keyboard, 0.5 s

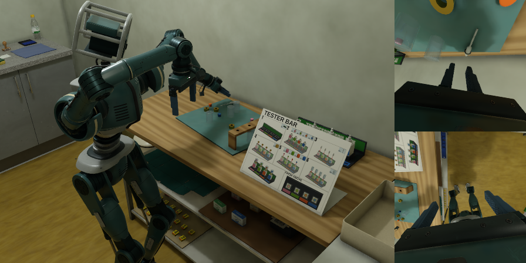R -71 628 1276, 0 100 0, -49 0 -87, 110. L 134 982 2124, 75 65 12, -15 0 99, 27. Base. Camera 1073, -2 50 87, 100 4 0

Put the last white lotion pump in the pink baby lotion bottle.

L> a8 f32 w12 q2 j2
